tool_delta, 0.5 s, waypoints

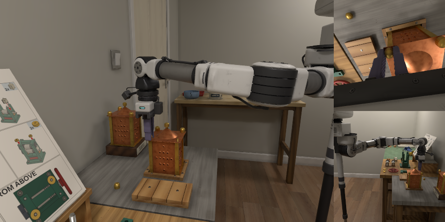R -62 245 694, 0 100 0, 24 0 97, 16. Base. Camera 1188, 0 23 97, 100 2 0

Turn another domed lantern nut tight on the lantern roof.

R500500499500500537510 B500500500
